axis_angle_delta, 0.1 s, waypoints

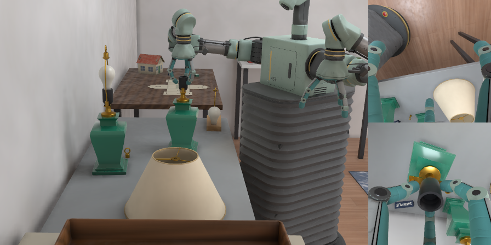R 465 -176 1019, 0 0 -100, 75 66 0, 40, tips 0 -27 146, 24 14 146, -25 15 146. L 289 438 1037, 0 0 -100, 22 97 0, 142, tips 0 82 147, 71 -41 147, -71 -41 147. Base. Camera 1379 1426 1421, -47 -83 -30, -87 50 1

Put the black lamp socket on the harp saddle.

right position: 0.0 -0.1 0.0; gripper: 4.4; thumb: 0.0 -0.2 0.0; index: 0.2 0.1 0.0; middle: 0.0 0.0 0.0
left position: 0.0 0.0 0.0
base: 0.0 0.0 0.0
